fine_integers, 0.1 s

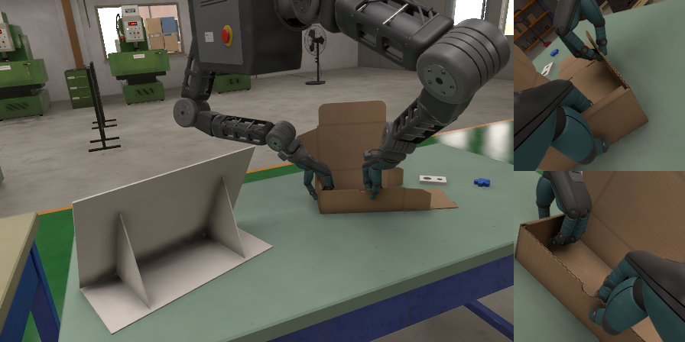R 254 -211 57, 0 0 -100, 38 92 0, 0, tips 16 40 123, 20 52 125, 5 50 123, -12 48 122. L 169 -73 29, 0 -1 -100, -82 57 -1, 4, tips 15 -41 122, 20 -59 125, 4 -60 124, -12 -60 121. Base. Camera -525 -903 521, 47 81 -35, 85 -52 -7
25362,-21093,5725,6107,30778,-17,0,1648,3963,12258,1964,5209,12512,487,4979,12321,-1243,4819,12186,16887,-7308,2895,14530,-27801,173,395,1530,-4053,12195,2036,-5934,12458,412,-5962,12396,-1223,-6002,12097,0,0,0

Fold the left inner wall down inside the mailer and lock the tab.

25364,-21321,4925,6103,30776,-140,0,1905,6931,10742,1924,3135,11479,496,4403,12041,-1237,4858,12168,17132,-7249,3251,14551,-27770,5,807,1527,-3739,12204,2040,-6235,12459,415,-6262,12395,-1214,-6300,12093,6,1,1
